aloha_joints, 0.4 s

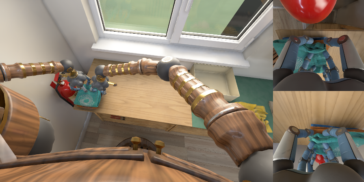R joints -18 67 -105 63 71 -48 -47, 539 389 906, 7 33 -94, -73 66 18, 52, tips 0 -36 178, 33 0 177, 0 35 178, -35 0 178. L joints 77 82 -128 102 65 -54 -96, 532 527 910, 7 5 -100, 68 73 8, 60, tips 0 38 179, 38 0 179, -1 -42 179, -38 0 179. Torso joints 554. Base. Camera 101 15 1780, 46 7 -88, 15 -99 0
[1.340, 1.426, -2.240, 1.775, 1.138, -0.936, -1.677, 0.31, 0.000, 0.038, 0.179, 0.038, 0.000, 0.179, -0.001, -0.042, 0.179, -0.038, 0.000, 0.179, -0.308, 1.169, -1.835, 1.102, 1.235, -0.829, -0.826, 0.27, 0.000, -0.036, 0.178, 0.033, 0.000, 0.177, 0.000, 0.035, 0.178, -0.035, 0.000, 0.178, 0.554, 0.000, 0.000, 0.000]

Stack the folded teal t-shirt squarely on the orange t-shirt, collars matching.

[1.342, 1.426, -2.243, 1.771, 1.134, -0.933, -1.680, 0.30, 0.000, 0.038, 0.179, 0.037, 0.000, 0.179, 0.002, -0.039, 0.180, -0.038, 0.000, 0.179, -0.298, 1.168, -1.838, 1.113, 1.231, -0.831, -0.823, 0.29, 0.000, -0.038, 0.179, 0.042, 0.000, 0.181, 0.000, 0.038, 0.180, -0.038, 0.000, 0.179, 0.554, 0.000, 0.000, 0.000]
